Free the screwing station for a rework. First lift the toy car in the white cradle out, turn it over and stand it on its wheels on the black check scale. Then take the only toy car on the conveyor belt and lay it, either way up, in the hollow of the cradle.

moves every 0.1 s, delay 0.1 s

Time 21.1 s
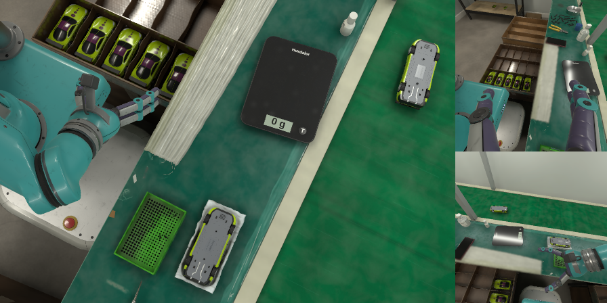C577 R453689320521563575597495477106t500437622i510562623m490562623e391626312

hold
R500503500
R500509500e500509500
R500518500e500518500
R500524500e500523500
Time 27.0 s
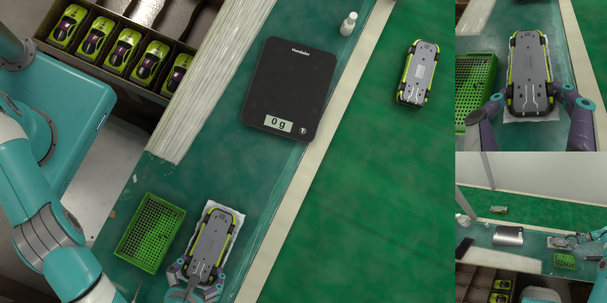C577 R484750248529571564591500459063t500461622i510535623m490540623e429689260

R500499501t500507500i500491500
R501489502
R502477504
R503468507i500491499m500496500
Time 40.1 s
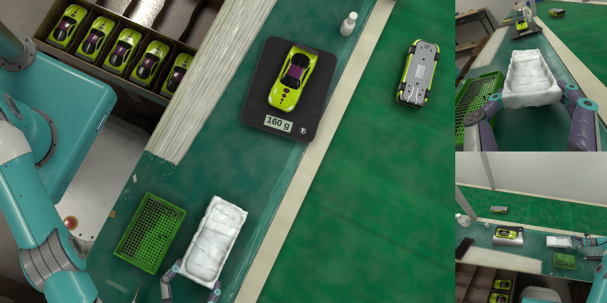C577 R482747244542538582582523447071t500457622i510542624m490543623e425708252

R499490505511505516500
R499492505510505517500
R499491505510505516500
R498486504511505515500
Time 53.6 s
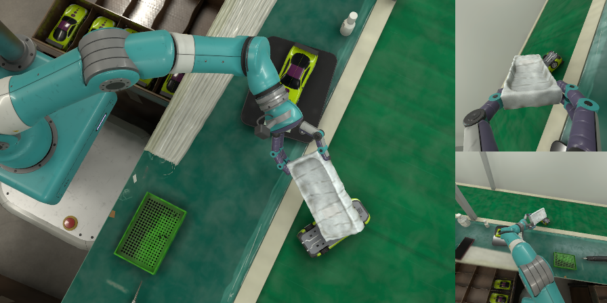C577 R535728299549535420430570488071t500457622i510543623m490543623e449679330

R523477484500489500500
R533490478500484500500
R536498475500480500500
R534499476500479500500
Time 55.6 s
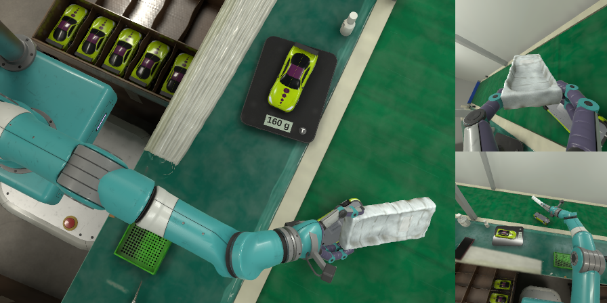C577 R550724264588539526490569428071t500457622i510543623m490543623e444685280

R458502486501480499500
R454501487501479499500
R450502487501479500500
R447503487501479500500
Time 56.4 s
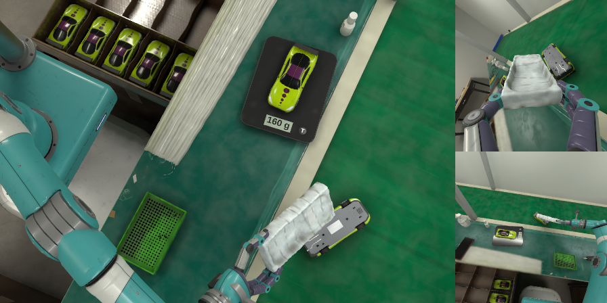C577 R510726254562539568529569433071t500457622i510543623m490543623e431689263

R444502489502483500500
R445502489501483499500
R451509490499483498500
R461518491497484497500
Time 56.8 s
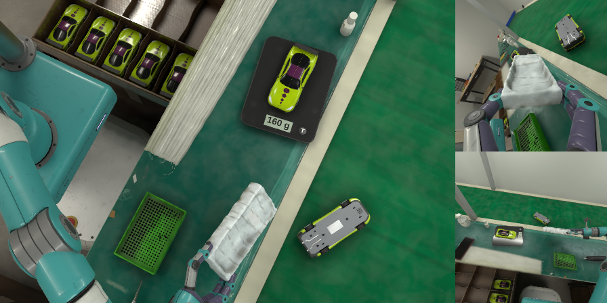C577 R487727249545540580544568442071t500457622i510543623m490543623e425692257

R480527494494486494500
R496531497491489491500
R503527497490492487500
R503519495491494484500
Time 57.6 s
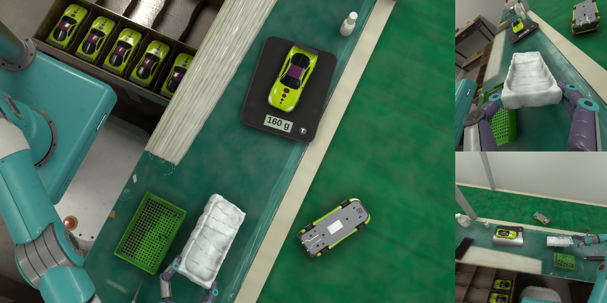C577 R481744244539546580576533444071t500457622i510542623m490543623e425703253

R501512493492496485500
R499515494491496487500
R498517496491496491500
R498518498491496495500
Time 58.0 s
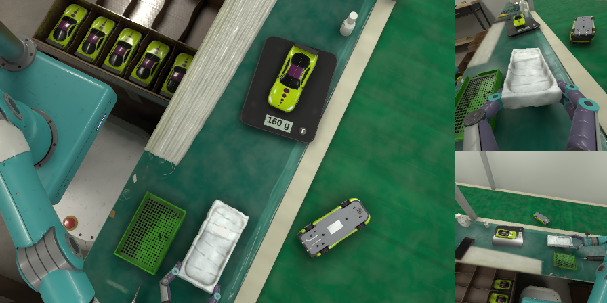C577 R481749242544546577584510447071t500457622i510542623m490543623e424705252

R498517499492496497500
R499514499493497498500
R499509500496498499500
R500504501497499500500
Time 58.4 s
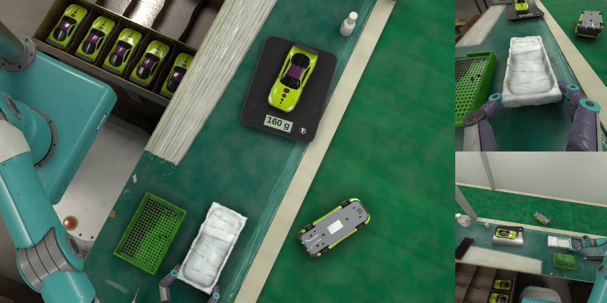C577 R480756241543552574587500450071t500457622i510542622m490543623e424705252

hold
hold
R500500500
hold
hold
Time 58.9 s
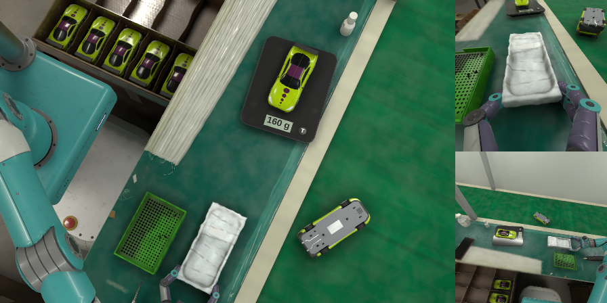C577 R480756241543553574587500450071t500457622i510542622m490543623e424704252

Rt500527497i500479499m500477498
Rt500509500i500493500m500492500
Rt500499500i500501500m500501500
R500500500500499501500t500498500i500502500m500502500
Rt500498500i500503500m500503500
Rt500498500i500503500m500503500
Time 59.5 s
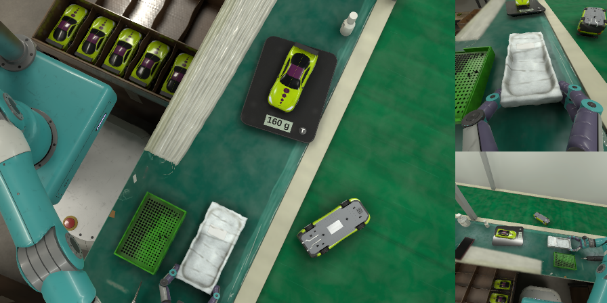C577 R480756241542553574587500451079t500453622i510546622m490546623e424705252

Rt500489500i500511501m500513500
Rt500486499i500512501m500516499
Rt500490499i500508500m500516498
Rt500498500i500502500m500505499
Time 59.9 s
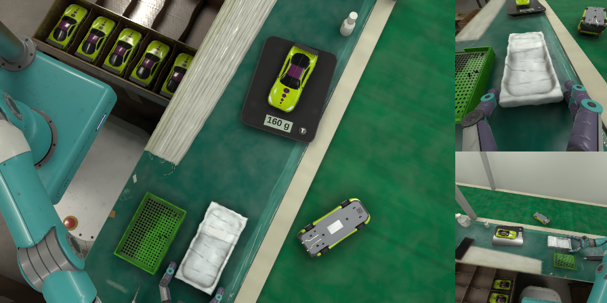C577 R480756241541553574587500451104t500440622i510557623m490561623e424705252

Rm500496500
hold
hold
hold
hold
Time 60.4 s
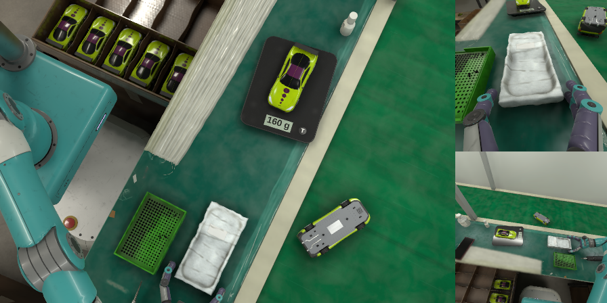C577 R480756241541553574587500451101t500442622i510557623m490557623e424705252

hold
R500501501
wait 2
R501500500
hold
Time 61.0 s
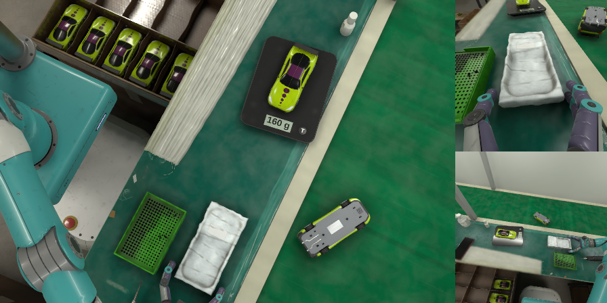C577 R480757241541553574587500451101t500442622i510557623m490557623e424705252

R500498500
R500487500
R501474500t500503500i500497500m500497500
R505465503499502500500t500506501i500495501m500495501
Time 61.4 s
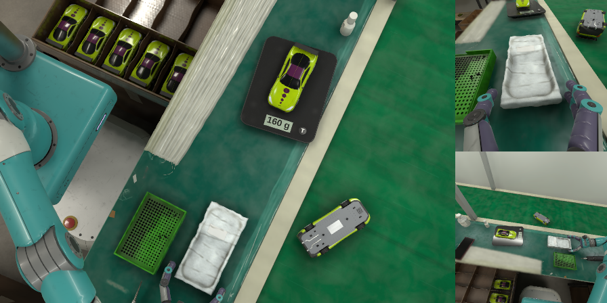C577 R481751241541553574587500451100t500442622i510556623m490556623e424702253

R512463505499505500500t500503500i500497500m500497500
R523462509499509501500t500506501i500495501m500495501
R534464513500513501500t500499500i500501500m500501500
R543470517499516501500i500501500m500501500
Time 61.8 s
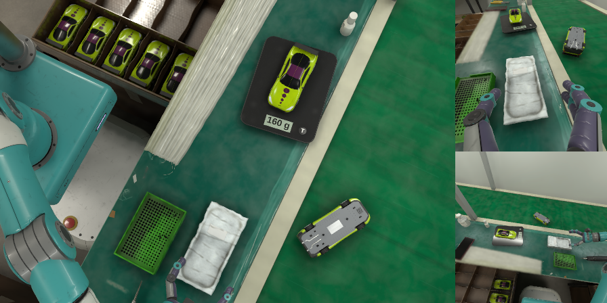C577 R490736244549555568581501441090t500448623i510552623m490552623e425688258

R547478518499518501500
R550487518499519501500
R551494518499519501500
R552498519498519501500
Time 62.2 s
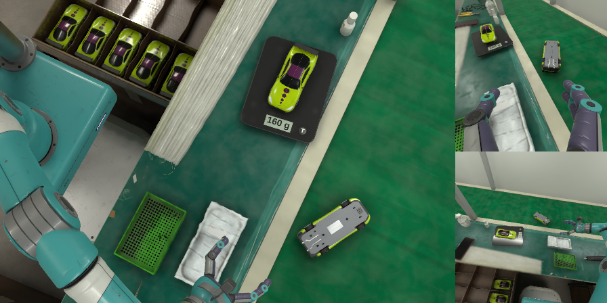C577 R510730252563557553564501423094t500445623i510554623m490554623e431680268

R552499519498519501500
R553500519498519501500
R551503519499518501500
R544512516499514501500
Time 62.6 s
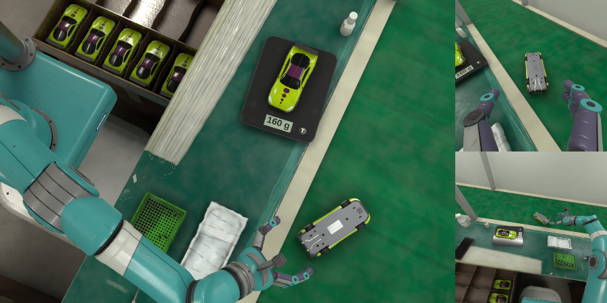C577 R531730259573560535543501409094t500445623i510554623m490554623e438679277

R534521512499509500500
R523526507499505500500
R514525505
R507517503
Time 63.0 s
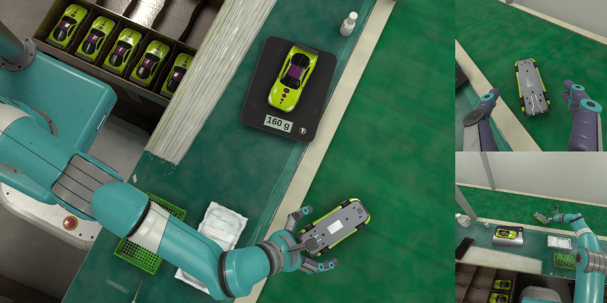C577 R542739263575560528535500406094t500445623i510554623m490554623e445687280

R503508501
hold
hold
R504510501499500502500
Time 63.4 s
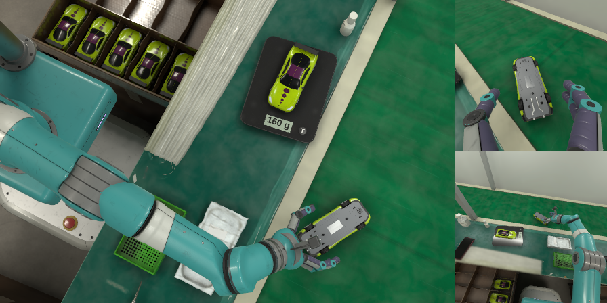C577 R542741263575560528535500406094t500445623i510554623m490554623e445688280

R509520503498500504500t500501500
R512526504498499504500t500505501i500497501m500497501
R511524504499500504500t500502500i500498500m500498500
R509521503t500505501i500496501m500496501
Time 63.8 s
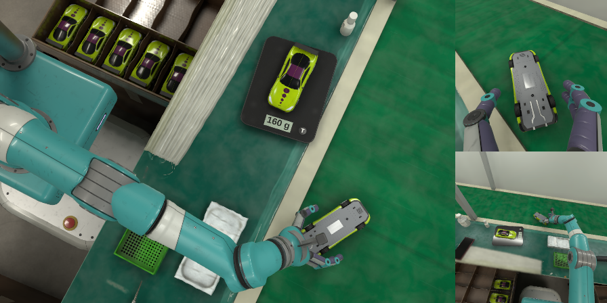C577 R546750265571565527535500406090t500448623i510552624m490552624e450699280

R507517503t500510501i500492501m500492501
R504510501t500514501i500490501m500490501
R502504500t500498499i500500499m500500499
Rt500491499i500506499m500506499
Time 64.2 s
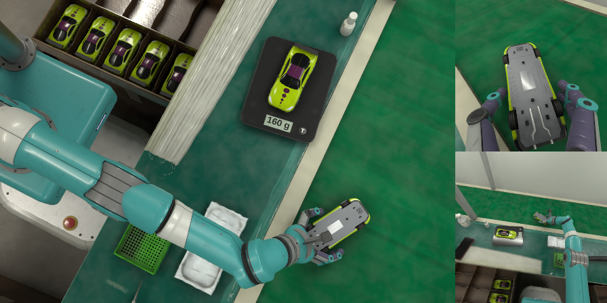C577 R548755265571566526535500406073t500458624i510544624m490544624e451704281

Rt500495498i500500499m500500499
Rt500509499i500490499m500490499
Rt500514499i500490499m500490499
Rt500512500i500489500m500489500
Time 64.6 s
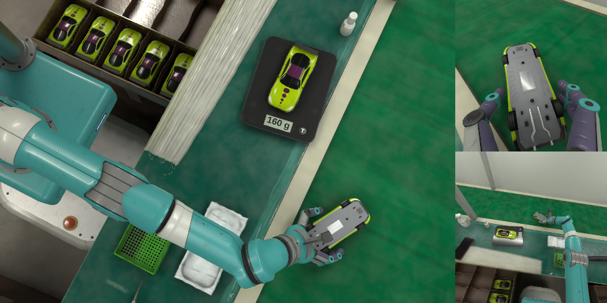C577 R548755265571565526535500406068t500459623i510541623m490541623e451705281

Ri500495500m500495500
Rt500492500i500495500m500499500
Rt500494500i500499500
Rt500507499i500492499m500492499
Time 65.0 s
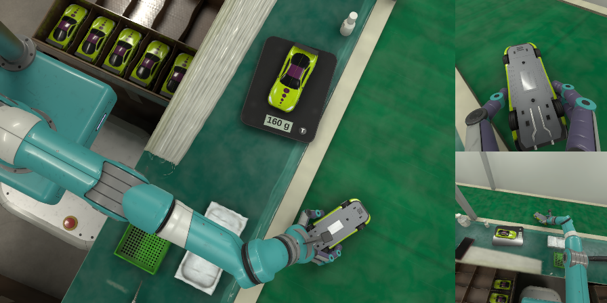C577 R548755265571565526535500406066t500457623i510535623m490538623e451705281

Rt500522498i500484498m500482498
Rt500530494i500478496m500476496
Ri500479496
Rt500531492i500475494m500475495
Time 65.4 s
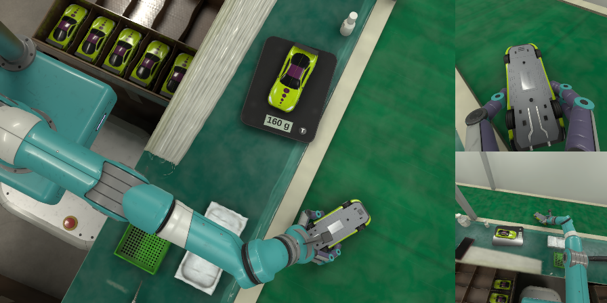C577 R548755265571565526535500406057t500462622i510532623m490534623e451705281

Rt500530493
Rt500528494i500476495m500476496
Rt500527494i500477495m500477496
R499497500t500526495i500478496m500478496
R497486499i500479496m500479496
R494472498500499500500t500525495
R487461497499497500500
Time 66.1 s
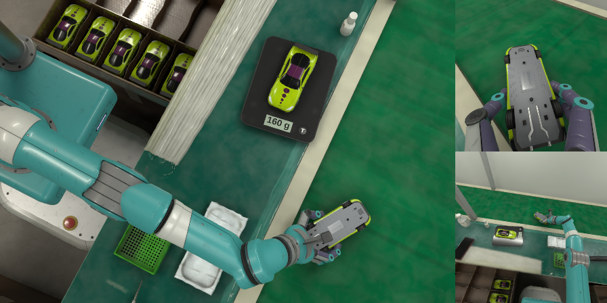C577 R547750265571565527535500406057t500462622i510532623m490534623e450700281

R480458496500494500500
R468462494500490500500
R457470492500487500500
R449482490500485500500
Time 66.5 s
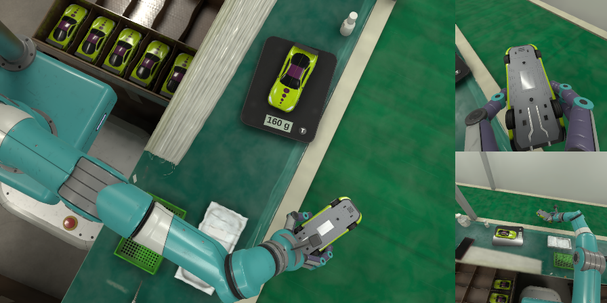C577 R535735263567565534546499411057t500462622i510532623m490533623e443685278

R444493489500484501500
R443500489500484501500m500480496
R442500489501484501500
R442500489501483501500
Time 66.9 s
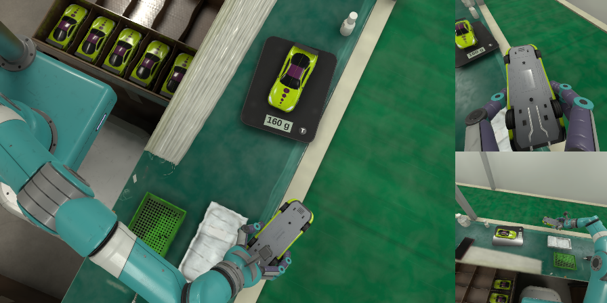C577 R512733259559566548564499423057t500461622i510532623m490533623e432675274

R443501489500483501500
R446505490500484501500
R453509491501486501500
R470518494501491501500
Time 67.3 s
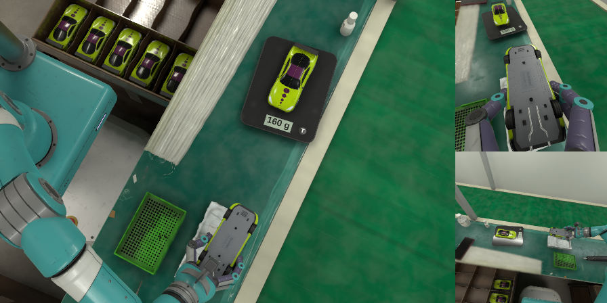C577 R490735255547566559579499438057t500461622i510532623m490533623e425673268

R487524498
R497519500
R499509500500499500500
hold
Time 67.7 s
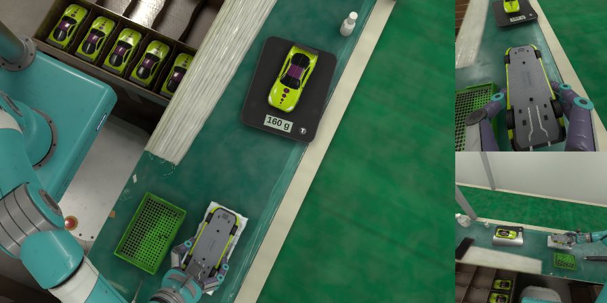C577 R487742254545566561581500441057t500461622i510532623m490533623e425676266

hold
hold
R501509500503499500500
R501518500506497499500
R501520500506497498500
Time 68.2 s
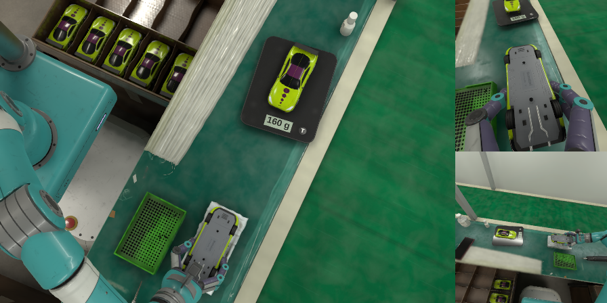C577 R487744254544564563582501442057t500461622i510532623m490533623e426680264

R501516500
R500513500
R500511500
R500509500
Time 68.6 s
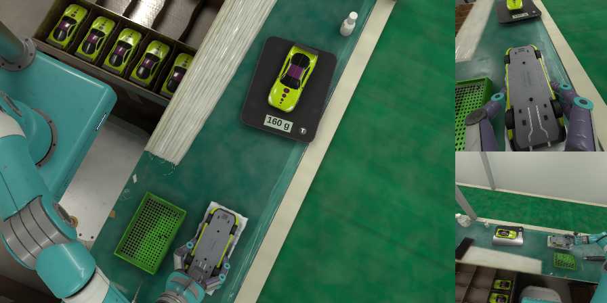C577 R487750254544560566583501444057t500461622i510532623m490533622e427684262

R500508500
Rt500525496i500481496
hold
Rt500519498i500486498m500486499
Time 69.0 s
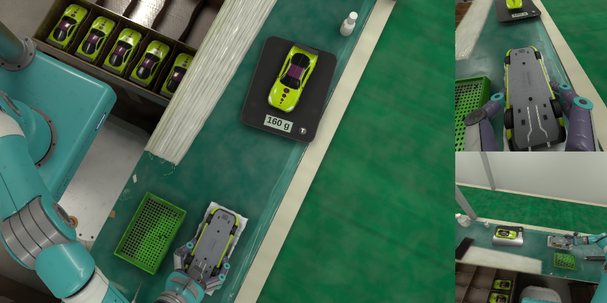C577 R488750254545560566583499444057t500461622i510531623m490533622e427684262

Rt500507500i500495500m500495500
Rt500499500i500501500m500501500
Rt500498500i500502500m500502500
Rt500498500i500504500m500504501
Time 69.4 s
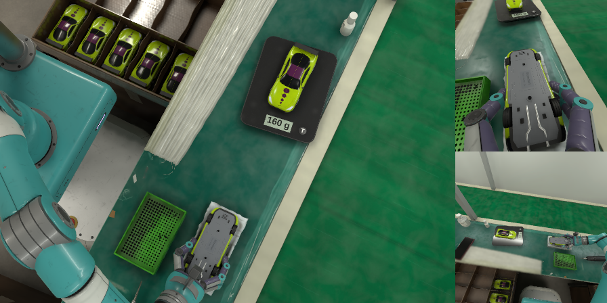C577 R488750254545560566583499444061t500458622i510532623m490533621e427684262

Rt500497500i500505500m500505501
Rt500490500i500514500m500517502
Ri500513500m500520502
Rt500496500m500522502
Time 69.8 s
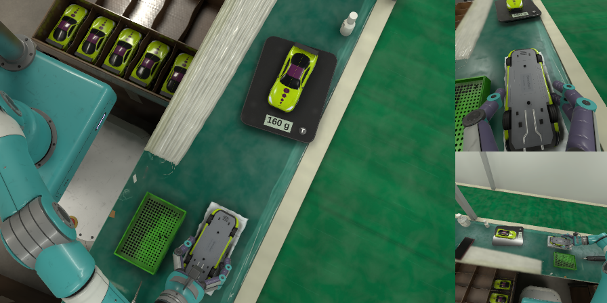C577 R487750254545560566583500444075t500450622i510543624m490535622e427684262

Rt500501500m500524500
Rm500525499
Rm500526497
Rt500501500m500517497
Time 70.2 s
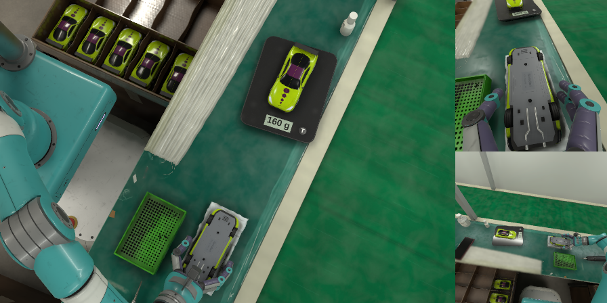C577 R488752254544561566583501444087t500451622i510547623m490556623e427685262

R499500501501500501500m500495500
R499498500m500488502
R499489498
R497476495m500493501
